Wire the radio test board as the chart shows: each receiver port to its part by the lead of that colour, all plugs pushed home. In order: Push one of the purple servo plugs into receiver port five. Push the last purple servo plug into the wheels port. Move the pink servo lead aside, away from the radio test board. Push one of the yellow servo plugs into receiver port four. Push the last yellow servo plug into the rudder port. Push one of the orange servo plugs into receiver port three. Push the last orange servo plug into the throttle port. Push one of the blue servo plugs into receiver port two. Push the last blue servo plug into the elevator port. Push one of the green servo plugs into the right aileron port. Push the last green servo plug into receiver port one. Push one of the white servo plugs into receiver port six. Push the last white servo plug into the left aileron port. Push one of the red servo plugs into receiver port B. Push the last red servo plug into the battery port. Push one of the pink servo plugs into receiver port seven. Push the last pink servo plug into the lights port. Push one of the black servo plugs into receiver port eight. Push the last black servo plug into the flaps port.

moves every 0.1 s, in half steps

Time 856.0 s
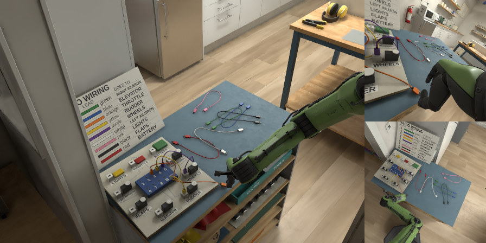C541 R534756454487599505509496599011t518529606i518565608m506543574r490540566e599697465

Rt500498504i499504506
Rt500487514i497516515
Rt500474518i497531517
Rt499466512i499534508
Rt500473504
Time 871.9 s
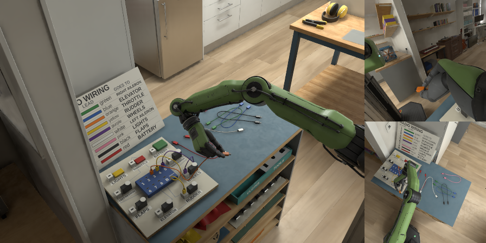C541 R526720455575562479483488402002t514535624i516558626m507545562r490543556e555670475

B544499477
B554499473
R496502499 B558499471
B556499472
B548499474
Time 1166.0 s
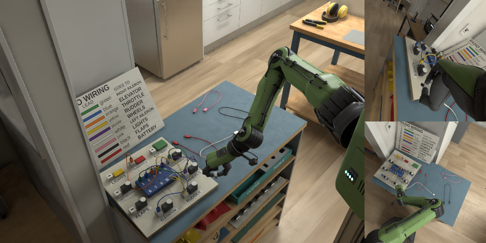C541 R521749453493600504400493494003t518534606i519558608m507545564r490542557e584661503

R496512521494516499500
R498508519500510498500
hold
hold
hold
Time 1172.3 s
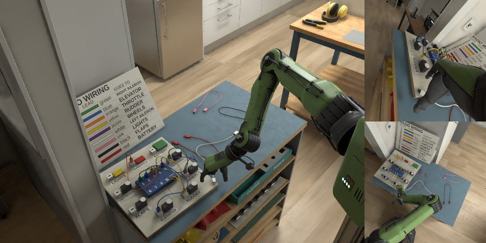C541 R520755454495600508400496491048t516503626i515589626m507543574r490540566e575660502

R491514485494468489500t500503498i500490499
R488518490487472486500t500507499i500489500
R487518494481474485500t500510500i500488500
R489512494480474483500t500511500i500488500
R495512497480474481500t500511500i501489500
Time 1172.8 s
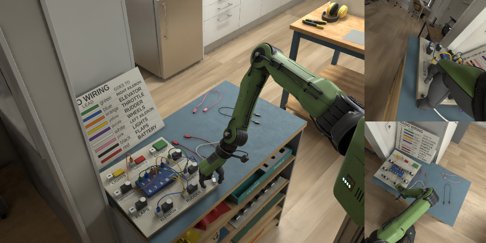C541 R517758451505600496406504466029t516513625i514572625m507543574r490540566e565653498

R500510500480476479500t500509500i501496501
R505508505477484476500t500510500i501497501
R509506515475494476500t499511500i500497501
R512502522473504477500t500502499i501497500
R514500528473512477500t500506498i501489498m500500497r500500497
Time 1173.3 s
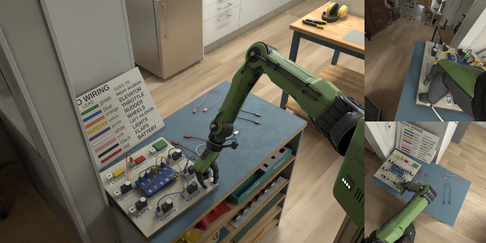C541 R517758452522595477411509454013t515527624i515567626m507543574r490540566e562651496

R510494531473516477500t500505498i501489497
R508488529473516479500m500500497r500500497
R505488524476520482500t500503500m500500497r500500497
R504492522479524484500t500495501i499507502m499500503r500500503
R504496520482526483500t500499500i499503501m499500503r500500503
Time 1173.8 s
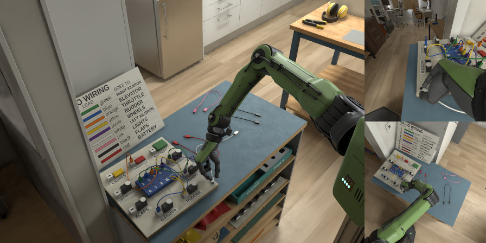C541 R519755458531582452407516467004t515531623i516557623m507543570r490540562e568655499

R505500517487524484500t500499501i499506502m500500504r500500504
R504510509498520492500t500503500i500499500m500500501r500501501
R502520502508514500500t501506499i501495499m500500497r500501498
R503520495513508504500t500500501i500502501m500501501r500500501
R502518498511506504500i499505501r500500501
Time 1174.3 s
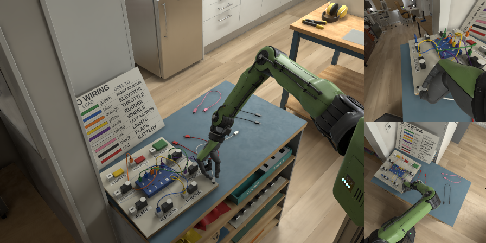C541 R519758460528580446404521481001t516533623i517555623m506543572r490541565e571657500

Ri498510502m500500502
Ri497514503
R508510500502500500500i497516505
Ri497512503
hold
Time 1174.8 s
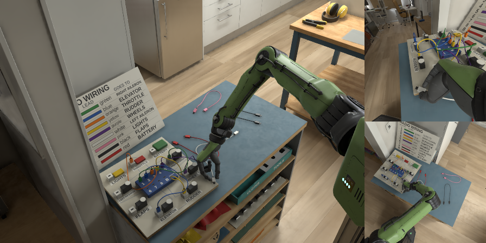C541 R519759460526581448403520483006t515530625i516558624m506543574r490541566e571657500

Ri497514504
Ri497515504
R506508501i497516504
Ri496518503
Ri496519503
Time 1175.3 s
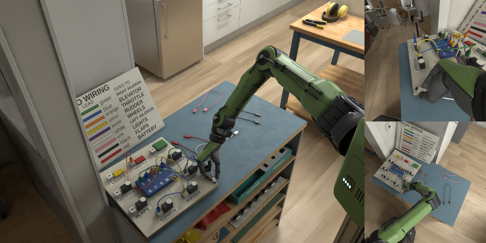C541 R519758460525582448403519483006t515530625i516558624m506543574r490541566e571657500

Ri496520503
R506508501502500498500i496521503
Ri496522503
Ri496523503
Ri496523503
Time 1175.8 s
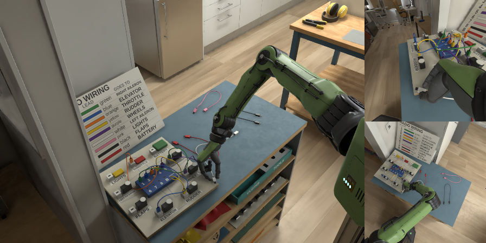C541 R519758460525582448403519483006t515530625i516559625m506543574r490541566e571657500

Ri495524502
R504510499i495525502
Ri495526502
Ri495526503
Ri495527503
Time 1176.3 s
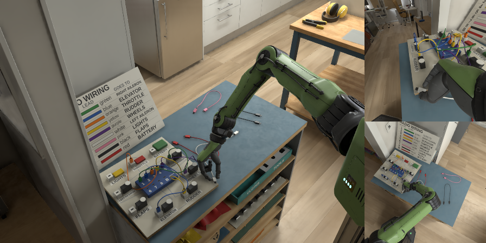C541 R519758460525582448403519483007t515530625i516560624m506543574r490541566e571657500

Ri495528502
hold
Ri495529502
Ri495530502
hold
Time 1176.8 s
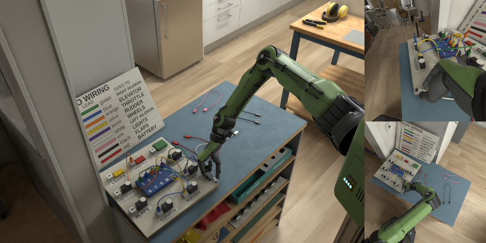C541 R519758460525582448403519483007t515530625i516560624m506543574r490541566e571657500

Ri494531502
Ri494531502
Ri494532502
Ri494532501
hold
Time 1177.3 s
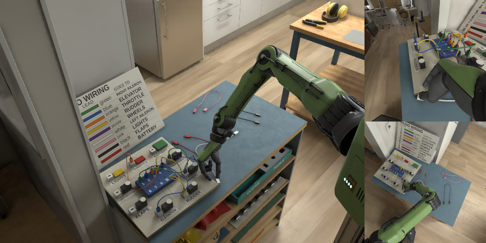C541 R519758460525582448403519483007t515530625i516560625m506543574r490541566e571657500

Ri494533501
Ri494534501
hold
hold
Ri494535501
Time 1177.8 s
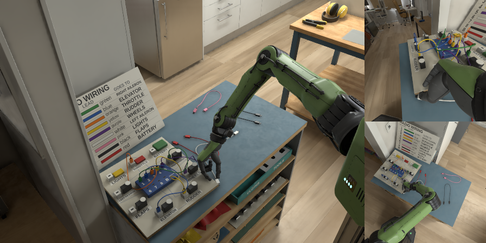C541 R519758460525582448403519483007t515530625i516561625m506543574r490541566e571657500

hold
R500508500500498498500i494535500
R498498500495496495500
R494482499488492492500
R490464502484488489500
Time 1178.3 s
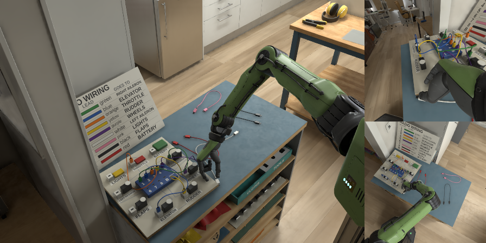C541 R519756459529579445404521479017t515530625i513581627m506543574r490541566e570657500

R492458502482486489500i497513499
R498468500488490492500i502480501
R502486500495496497500i503472501
Ri503475500
Ri502488499
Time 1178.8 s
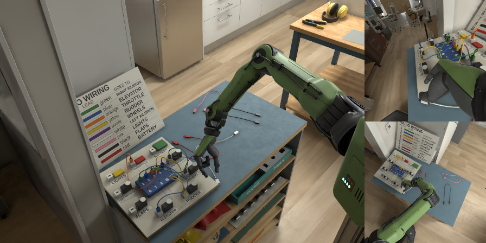C541 R518750460536572441407523471011t515530625i514570627m506543574r490541566e567654499

R500498500498498498500i501494499
R498484500493496497500
R498476498493494495500
R500482498495494497500
hold
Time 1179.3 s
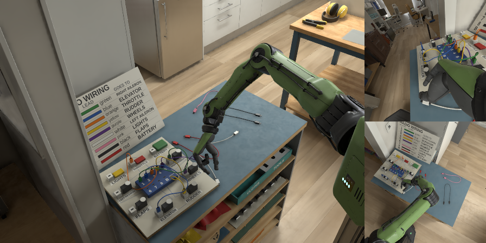C541 R518747460540569440409524468008t515531625i515564626m506543574r490541566e566653498

hold
hold
R500500500t507503500i499507501m500500502
Rt532516495i499531499m499504521r500499510
Rt547535481i502556489m497538549r498512538
Rt542550466i507563476m495591537r494557552
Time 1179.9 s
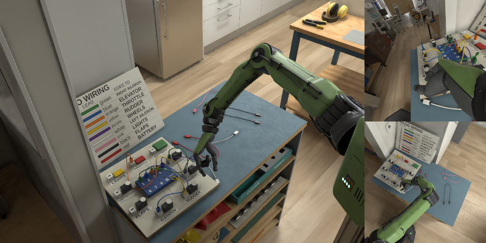C541 R518747460540569440409524467010t536538623i514583627m506544587r490539572e566653498

Rt515555457i509547474m498600508r493598524
Rt492543465i509523483m501568483r495586497
Rt491522481i506508492m503519489
Rt492507496i504500500m502502498
Rt496496507i502491509m501466517r501486509
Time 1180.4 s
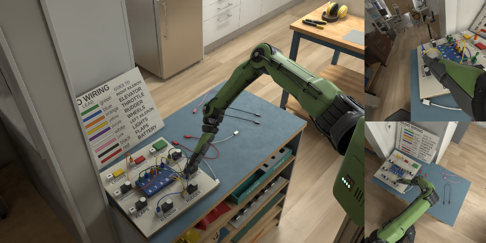C541 R518747460540569440409524467026t560602575i526640600m504645610r483638604e566653498

Rt491488514i503483514m500415504r504435515
Rt484481517i502473518m501400462r506403482
Rt477481512m501434441r506420449
Rt483490505i500488507m501478455r503463445
Rt491494501i500495503m500498485r501494471
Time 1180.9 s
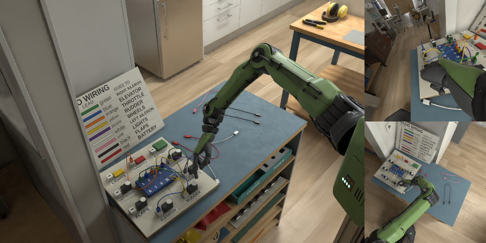C541 R518747460540569440409524467000t538583594i529613619m505540575r490537579e566653498

Rt499497501m500500493
Rt500497501r500501494
R500494500
R500480500t500499500r500501497e498480500
R500462500t499500500r500501499e498464498
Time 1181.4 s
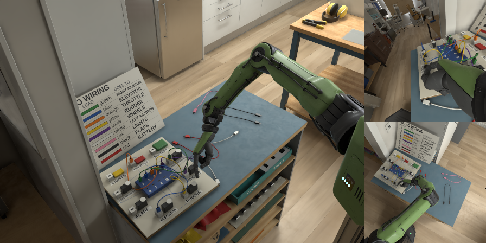C541 R518745460540569439409524467000t533578595i529610622m505540564r490537559e566652498

R502448498e498452498
R502442498e498450498
R502444500e498452498
R502454500502502500500e500454500
R502470500e502464500
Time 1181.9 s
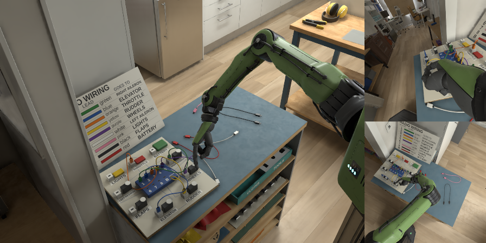C541 R518732460541568439409525466000t532578595i529610622m505540564r490538559e566639498

hold
hold
hold
hold
R500498500
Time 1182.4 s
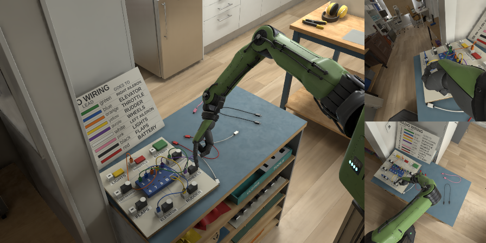C541 R518731460540569439409525467000t532578595i529610622m505540564r490538559e566637498

R507504503500498502500
R524522508502496508500
R538538515505492515500
R538542517509486525500
R532540518512482530500
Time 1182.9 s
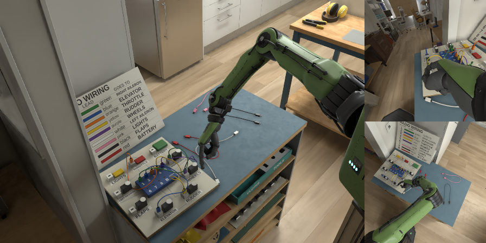C541 R523736462538573443409519464000t532578595i529610622m505540564r490538559e571641500

R525536515512482532500
R523534514512482532500
R521532512512482532500
R521532512514484532500
R519532513514484530500
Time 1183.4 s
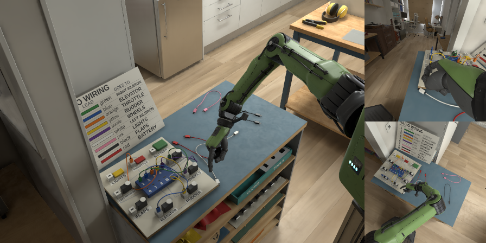C541 R529747467521588458414496449000t532578595i529610622m505540564r490538559e580647503

R517532513516484531500
R516532511518486531500
R514534509518488531500
R514536508520490529500
R513540506523496526500
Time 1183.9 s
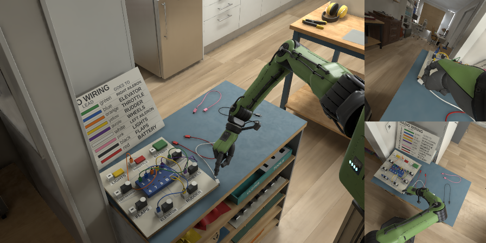C541 R532755470502596472423484439000t532578595i529610622m505540564r490538559e590655503

R515542501522504520500
R514536499519508515500
R510520498
hold
R498500498500502500500
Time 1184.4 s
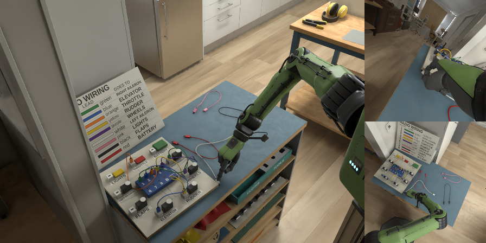C541 R535763471488598487424483438000t532578595i529610622m505540564r490538559e599661502

R498500498
hold
hold
hold
R502504500502502502500
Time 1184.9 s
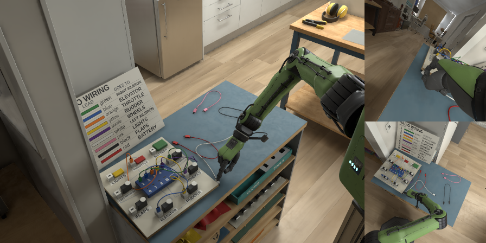C541 R535763471488598487423483439000t532578595i529610622m505540564r490538559e599662502

R504508497504504501500
R504510497505504503500
R504508497505504503500
R502506500
hold
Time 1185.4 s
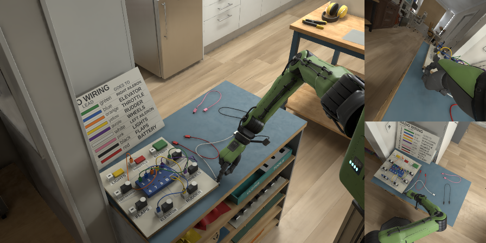C541 R535765470486599491422483440000t532578595i529611621m505540564r490538559e602664502

hold
R505502503i500499500
R509504506500498498500
R514504511500496498500
R517502515497496496500i500496501
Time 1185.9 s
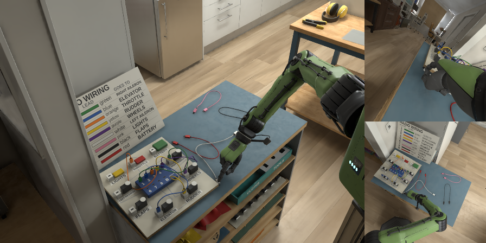C541 R536765471486599490422483439000t532578595i529613620m505540564r490538559e602664502

R520502517497494496500
R520500517495494497500i499495502
R512494512493492497500i500499501
R506486509493492497500i500501500
R501488504496494499500
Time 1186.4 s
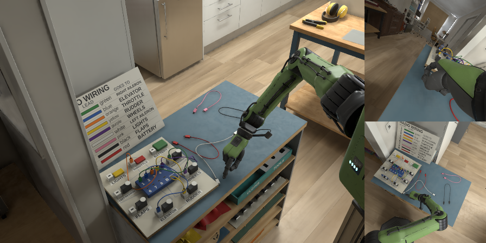C541 R540764475490598483426481435000t532578595i529609622m505540564r490538559e601662502

hold
hold
hold
R498490500494498499500
R494480501487494498500
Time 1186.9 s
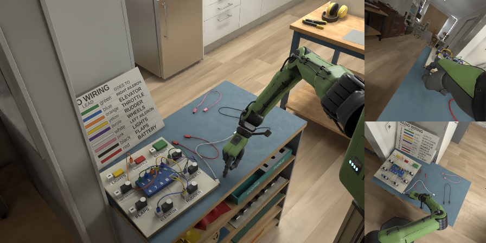C541 R540763475490598480427479435000t532578595i529610621m505540564r490538559e600661503

R492474502487492498500
R493474503487492498500
R496474503487490498500
R496476503490492500500
R498484500494494501500
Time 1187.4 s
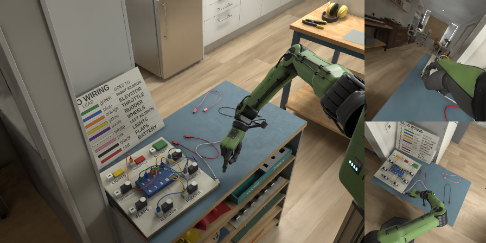C541 R539757475493595470432474432000t532578595i529610621m505540564r490538559e596658503

hold
hold
hold
R487506498506506501500
R473512497511512502500
R465516497515518505500
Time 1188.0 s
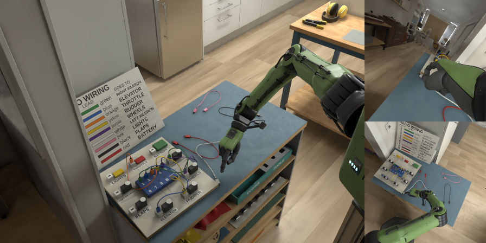C541 R536757475491596473430475433000t532578595i529610621m505540564r490538559e595659503

R465520497516520507500
R479526496514520509500
R495532495512518512500
R503534495509514513500
R505528495506512509500
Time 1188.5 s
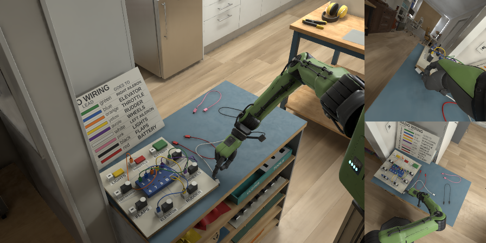C541 R531763475482597485423476441000t532578595i529610621m505540564r490538559e602667501

R503522495503510507500
R501516496501506506500
R502508498
hold
hold
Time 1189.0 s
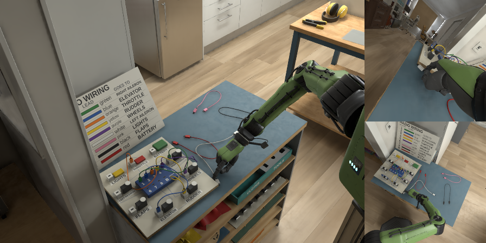C541 R531768474476596488421473445000t532578595i529610621m505540564r490538559e607672498

R500500500
R500500500
R505500505
R512500510500496498500
R519500513501494496500
R519500513501494494500
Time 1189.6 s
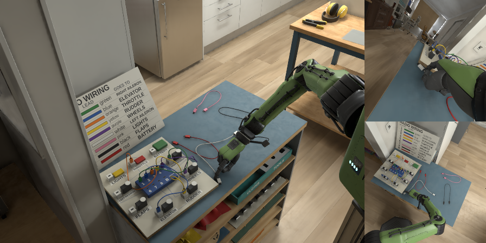C541 R533768475477596488421474444000t532578595i529610621m505540564r490538559e606671499

R520498510499496494500
R523498512499494494500
R523498512499494494500
R521498512499494494500
R516494509497494494500
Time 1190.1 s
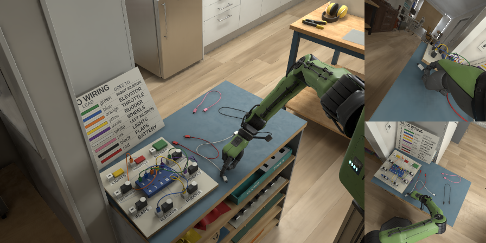C541 R539767479483597486423478440000t532578595i529610621m505540564r490538559e605667501

R509488506495494495500
R503482506495492495500
R498478502493490495500
R496476503493490495500
R496476503491490496500
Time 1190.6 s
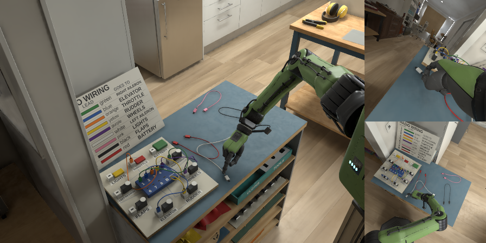C541 R540764480488597480426478436000t532578595i529610621m505540564r490538559e601662502

R494476503491490498500
R494476503491492498500
R496476503491492498500
R496476501491492498500
R498484500494494499500
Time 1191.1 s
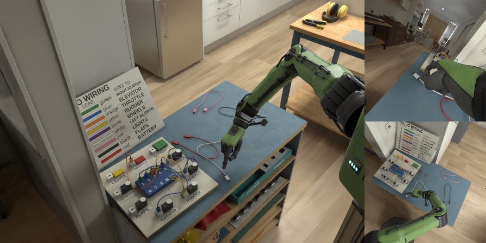C541 R539758480492596472431474432000t532578595i529610621m505540564r490538559e596659503

hold
hold
hold
Rt500498502i499500500
Rt499485515i496499501m500501501
Rt494458530i492498502m500501505r500501503
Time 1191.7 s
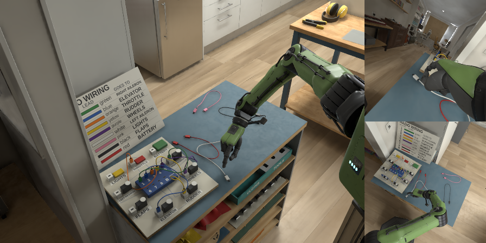C541 R539756480493595470432473431000t532575599i527610621m505540564r490538559e596658503

Rt490434529i492498502m501502507r500501504
Rt488433516i493496502m501501506r500501505
Rt489456502i494497501m501502505r500501505
Rt492477497m500502504r500501504
Rt495484496r500501502
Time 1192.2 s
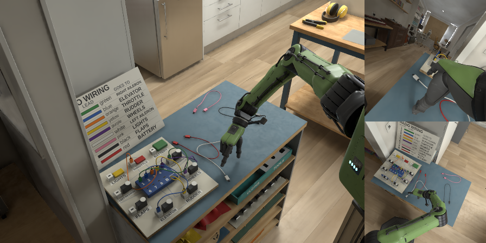C541 R539756480493595470432473432063t517497625i516606624m506543574r490540566e596658503

hold
R494500491501504496500t499507500i500492502
R487502476506510487500t500514501i500488502
R483504467508514478500t500513499i500488501
R486504468511518471500t499509494i499488494
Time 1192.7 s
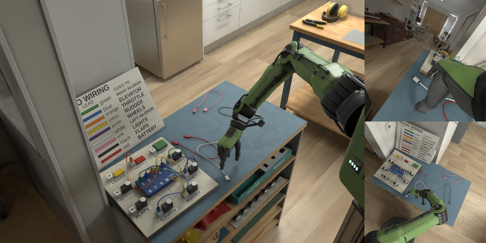C541 R537757476501596474425483436049t515504624i516593625m506544574r490540566e593656503

R487504476510522469500t499509488i499489489
R488502478513524471500t501511484i501488483
R490502480515524473500t501510487i501490487
R490502480518522476500t502512493i502490493
R490502478523520481500t501510498i501490499
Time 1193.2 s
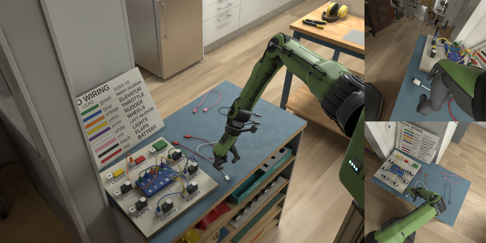C541 R535758471521597484413511452023t517521607i517574608m506544574r490540566e580647503

R490504478527518491500t501511499i501488500
R492502481529518501500i500495500
R495500487527518511500i501495500
R498496490524518520500t500500501
R498498492519520527500t500494500i501495499m500500499r500500499
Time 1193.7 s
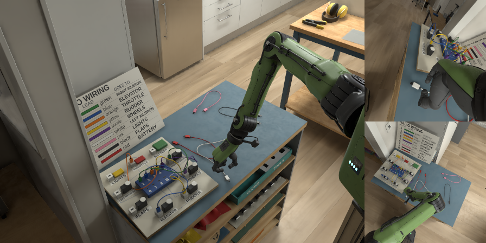C541 R533758468515599502406515469009t517530606i518564608m506544574r490540566e577645502

R499498494514516522500t500498500i500499500m499500500r500501500
R499500496506508511500t500500499i500499499m500500499
Rt500505499i500498499m500500498r500500499
Rt500501500i499500500m500500501r500499500
Rt500502500i500499500m501500500r500500499
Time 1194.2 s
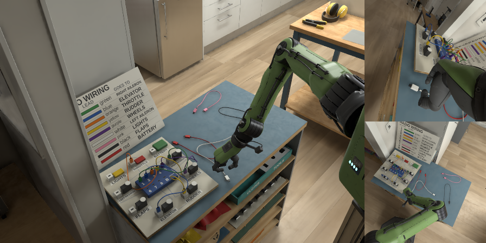C541 R532758467506600507403508477009t517529606i518562607m506543573r490540565e588652504

Ri500502501m500500501r500500501
R502502500
R503510493497500507500
R506522489492500514500m500500501
R508528486491500516500
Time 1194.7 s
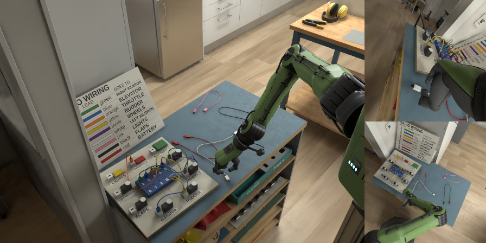C541 R532760466502600505403503477008t517530606i518563608m506543574r490540566e595659503

R508528486492498514500
R502524491494498509500
R497522496497500507500
R498518498499500504500
R500514498501500504500
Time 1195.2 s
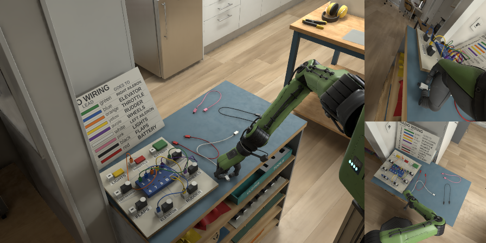C541 R533766464493600501403493476008t517530606i518563608m506543574r490540566e608671498

R500508500500500502500
hold
hold
Rt500500501
Rt500504501i500496500
